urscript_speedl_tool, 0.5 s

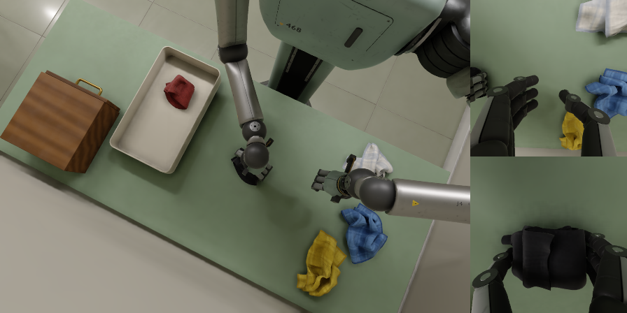R 61 985 108, 0 100 1, 80 0 -60, 101, tips 0 -62 145, 23 57 146, 0 57 146, -23 57 146. L 306 871 21, -1 100 0, 89 1 -46, 34, tips 0 26 145, 23 -25 147, 0 -25 146, -23 -25 146. Base. Camera 1783, 0 99 14, 100 0 0

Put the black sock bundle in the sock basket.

speedl(in_tool([0.001, 0.005, 0.000, 0.00, 0.00, 0.00]), a=5) # right
rq_move(120) # right
set_thumb([0.000, 0.022, 0.000]) # right
set_index([0.000, -0.036, -0.001]) # right
set_middle([0.000, -0.036, -0.001]) # right
set_ring([0.000, -0.035, -0.001]) # right
speedl(in_tool([0.000, 0.000, 0.000, 0.00, 0.00, 0.00]), a=5) # left
rq_move(187) # left
set_thumb([0.000, 0.000, 0.000]) # left
set_index([0.000, 0.000, 0.000]) # left
set_middle([0.000, 0.000, 0.000]) # left
set_ring([0.000, 0.000, 0.000]) # left
set_base([0.000, 0.000, 0.000])
